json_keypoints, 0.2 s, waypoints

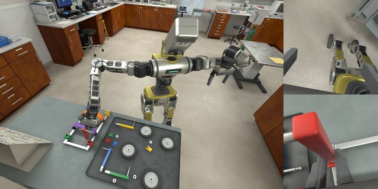R 298 -622 104, 56 -32 -76, -49 -87 1, 15. L 268 241 387, 0 0 -100, 0 -100 0, 110. Base. Camera 802 -430 883, -71 22 -67, 25 97 5
{"right": {"points": [230.8, -583.5, 195.8, 306.7, -606.8, 104.1, 289.6, -637.2, 104.3]}, "left": {"points": [267.5, 240.8, 507.4, 267.7, 175.6, 387.5, 267.5, 305.6, 387.3]}, "base": [0.0, 0.0, 0.000]}

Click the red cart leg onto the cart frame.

{"right": {"points": [232.3, -580.3, 190.7, 304.4, -610.7, 99.2, 294.5, -628.1, 99.3]}, "left": {"points": [267.6, 240.8, 507.4, 267.8, 175.6, 387.4, 267.5, 305.6, 387.3]}}
